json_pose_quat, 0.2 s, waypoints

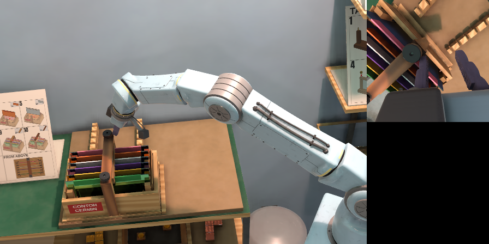R 810 -3 197, 38 1 -92, 2 -100 0, 44. Base. Camera 39 873 1218, 39 -64 -66, -88 -47 -7
{"arm": {"position": [0.810, -0.003, 0.197], "rotation": [0.002, -0.981, -0.008, -0.196], "gripper": 0.044}, "base": [0.000, 0.000, 0.000]}

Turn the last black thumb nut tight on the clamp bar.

{"arm": {"position": [0.808, 0.018, 0.197], "rotation": [0.004, -0.981, -0.011, -0.195]}}
